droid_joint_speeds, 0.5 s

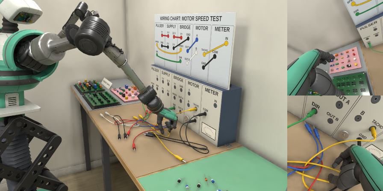R joints -26 114 -16 98 44 -11 93, 458 -527 16, 4 9 -99, 91 -42 0, 8, tips 15 30 124, 16 63 126, 6 43 74, -9 40 66, -22 39 59. L joints 91 9 -55 97 47 -115 65, 489 -39 353, 0 0 -100, -100 0 0, 96, tips 15 12 123, 21 -106 124, 4 -106 125, -13 -107 122, -28 -104 102. Torso joints 253. Base. Camera -320 -1164 510, 67 67 -31, 70 -71 -1

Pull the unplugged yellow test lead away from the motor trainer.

[0.00, 0.00, 0.00, 0.00, 0.00, 0.00, 0.00, 1.00, 0.000, 0.013, 0.000, 0.002, -0.021, 0.000, 0.000, 0.000, 0.000, 0.000, 0.000, 0.000, 0.000, 0.000, 0.000, 0.00, 0.00, 0.00, 0.00, 0.00, 0.00, 0.00, 0.00, 0.000, 0.000, 0.000, 0.000, 0.000, 0.000, 0.000, 0.000, 0.000, 0.000, 0.000, 0.000, 0.000, 0.000, 0.000, 0.000, 0.000, 0.000, 0.000]
